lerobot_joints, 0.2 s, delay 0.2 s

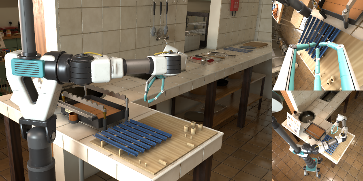R joints 92 62 -100 64 -65 115 -145, 429 -405 188, -54 31 -78, 68 -38 -62, 16, tips 0 -14 199, 12 7 200, -12 7 199. Torso joints 467. Base. Camera -1115 -669 743, 93 20 -31, 21 -98 2
{"j1.pos": 92.3, "j2.pos": 62.4, "j3.pos": -100.4, "j4.pos": 64.3, "j5.pos": -64.5, "j6.pos": 115.3, "j7.pos": -145.4, "grip.pos": 9, "thumb_x.pos": 0.0, "thumb_y.pos": -14.1, "thumb_z.pos": 199.4, "index_x.pos": 12.4, "index_y.pos": 7.0, "index_z.pos": 199.6, "middle_x.pos": -12.4, "middle_y.pos": 7.3, "middle_z.pos": 199.5, "t1.pos": 467.2, "forward.pos": 0.0, "left.pos": 0.0, "turn_left.pos": 0.0}

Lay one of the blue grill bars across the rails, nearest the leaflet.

{"j1.pos": 83.2, "j2.pos": 56.0, "j3.pos": -107.2, "j4.pos": 47.0, "j5.pos": -62.8, "j6.pos": 112.7, "j7.pos": -160.9, "grip.pos": 9, "thumb_x.pos": 0.0, "thumb_y.pos": -14.0, "thumb_z.pos": 199.8, "index_x.pos": 12.1, "index_y.pos": 7.7, "index_z.pos": 199.4, "middle_x.pos": -12.6, "middle_y.pos": 7.5, "middle_z.pos": 199.6, "t1.pos": 468.3, "forward.pos": -0.1, "left.pos": 0.1, "turn_left.pos": 0.0}
